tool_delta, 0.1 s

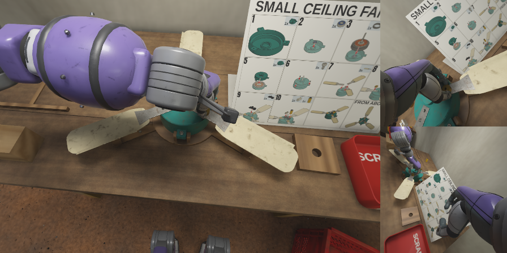R 440 146 163, 1 100 0, -60 0 80, 16, tips 17 25 106, 17 69 108, 6 44 74, -10 40 66. L 35 375 256, -1 100 0, -39 0 -92, 16, tips 19 -31 124, 24 -64 125, 5 -61 125, -10 -40 61. Base. Head 6 61. Camera 469, 0 88 48, 100 0 0

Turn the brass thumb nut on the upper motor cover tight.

R500500500500500500501t500500500i500500500m500500500r500500500 L500500501500500527484t498471488i497517494m500512494r500500498 B500500500 E500500
